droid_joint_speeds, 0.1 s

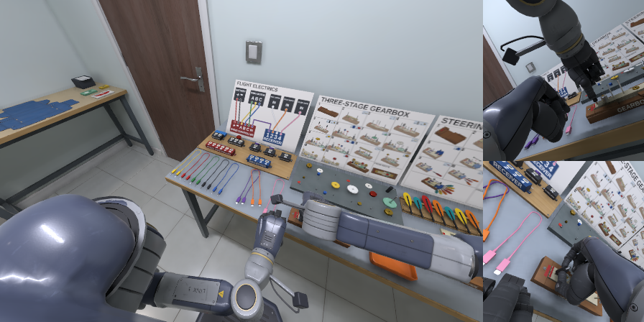R joints 23 81 -103 113 36 -87 96, 443 -42 48, 6 -3 -100, 100 -2 6, 1, tips 18 34 106, 19 57 108, 7 44 65, -10 42 57, -22 42 52. L joints -74 -18 3 117 -83 -72 86, 373 18 70, 76 -7 -65, -65 -10 -75, 0, tips 21 -44 80, 18 -48 125, 6 -43 74, -10 -40 66, -22 -38 60. Torso joints 509. Base. Camera 106 35 573, 64 31 -70, 43 -90 0

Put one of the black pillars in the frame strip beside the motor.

[-0.03, -0.06, -0.06, -0.02, -0.07, 0.00, 0.04, 0.99, 0.000, 0.000, 0.000, 0.000, 0.000, 0.000, 0.000, 0.000, 0.000, 0.000, 0.000, 0.000, 0.000, 0.000, 0.000, 0.00, 0.00, 0.00, 0.00, 0.00, 0.00, 0.00, 1.00, 0.000, 0.000, 0.000, 0.000, 0.000, 0.000, 0.000, 0.000, 0.000, 0.000, 0.000, 0.000, 0.000, 0.000, 0.000, 0.000, 0.000, 0.000, 0.00]
